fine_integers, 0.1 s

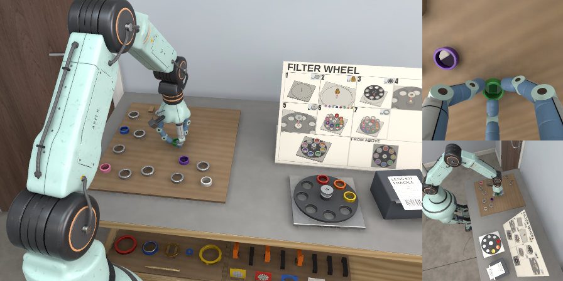R 496 -144 37, -1 0 -100, 90 43 0, 26, tips 0 -20 147, 19 11 146, -18 11 146. Base. Camera -483 -313 829, 78 5 -63, 5 -100 -2
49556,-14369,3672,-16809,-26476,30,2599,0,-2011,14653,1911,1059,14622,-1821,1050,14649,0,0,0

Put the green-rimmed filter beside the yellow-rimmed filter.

49111,-15041,6272,-16693,-26549,30,1154,0,-1269,14377,758,417,14086,-684,406,14121,-7,1,0
